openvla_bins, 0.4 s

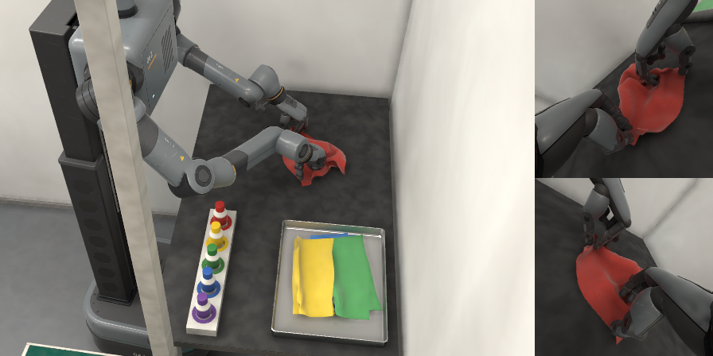R 123 -24 2022, -2 67 74, 64 -56 52, 45, tips 17 16 124, 26 78 125, 6 78 125, -13 40 66. L 83 -142 2107, -3 68 73, -99 -13 8, 0, tips 17 -33 124, 24 -48 124, 6 -50 122, -14 -43 56. Base. Camera 1492, 2 -68 -74

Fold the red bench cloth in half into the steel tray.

128 132 132 128 128 128 120 128 128 128 128 128 128 128 128 128 128 128 128 128 128 128 128 128 128 0 128 128 128 128 128 128 128 128 128 128 128 128 128 128 128
